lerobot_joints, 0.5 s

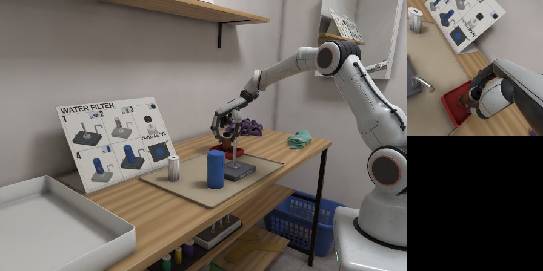R joints 46 36 72 19 66 -92, 631 -422 904, -1 0 -100, 98 19 -1, 34, tips 22 38 176, 34 93 178, 9 93 178, -14 61 79, -31 59 72. Torso joints 406. Base. Camera 282 806 1240, 34 -91 -25, -94 -35 2
{"j1.pos": 46.4, "j2.pos": 36.4, "j3.pos": 71.7, "j4.pos": 19.3, "j5.pos": 65.6, "j6.pos": -92.2, "grip.pos": 25, "thumb_x.pos": 21.7, "thumb_y.pos": 37.6, "thumb_z.pos": 176.4, "index_x.pos": 33.6, "index_y.pos": 92.7, "index_z.pos": 178.0, "middle_x.pos": 9.2, "middle_y.pos": 93.3, "middle_z.pos": 177.8, "ring_x.pos": -14.2, "ring_y.pos": 61.0, "ring_z.pos": 79.2, "little_x.pos": -31.2, "little_y.pos": 59.0, "little_z.pos": 72.2, "t1.pos": 406.2, "forward.pos": 0.0, "left.pos": 0.0, "turn_left.pos": 0.0}

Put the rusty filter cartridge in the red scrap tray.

{"j1.pos": 46.3, "j2.pos": 35.8, "j3.pos": 70.8, "j4.pos": 18.2, "j5.pos": 67.1, "j6.pos": -91.5, "grip.pos": 30, "thumb_x.pos": 21.6, "thumb_y.pos": 34.5, "thumb_z.pos": 176.4, "index_x.pos": 33.8, "index_y.pos": 97.0, "index_z.pos": 178.0, "middle_x.pos": 9.2, "middle_y.pos": 97.7, "middle_z.pos": 177.8, "ring_x.pos": -14.6, "ring_y.pos": 60.6, "ring_z.pos": 79.5, "little_x.pos": -30.5, "little_y.pos": 58.5, "little_z.pos": 72.9, "t1.pos": 406.2, "forward.pos": 0.0, "left.pos": 0.1, "turn_left.pos": 0.0}
